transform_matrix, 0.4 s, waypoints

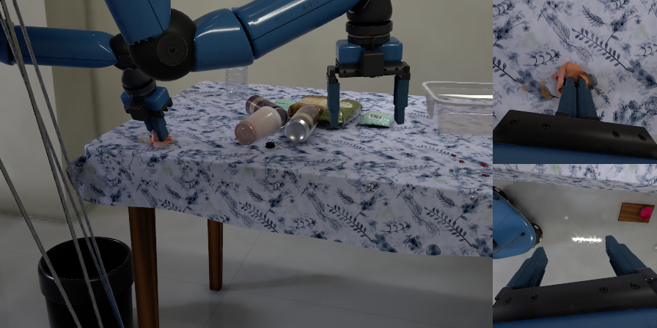R 531 -286 907, 10 3 -99, 86 -50 7, 94. L 351 198 770, 37 27 -89, 59 -81 0, 6. Camera -62 -963 1145, 45 82 -34, 88 -48 1
right matrix: 0.495 0.864 0.096 0.531 0.866 -0.499 0.029 -0.286 0.073 0.069 -0.995 0.907; gripper: 0.094
left matrix: 0.720 0.588 0.368 0.351 0.525 -0.809 0.265 0.198 0.454 0.002 -0.891 0.770; gripper: 0.006

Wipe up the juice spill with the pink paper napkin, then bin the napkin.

left matrix: 0.720 0.589 0.368 0.337 0.524 -0.808 0.267 0.217 0.455 0.000 -0.891 0.770; gripper: 0.002
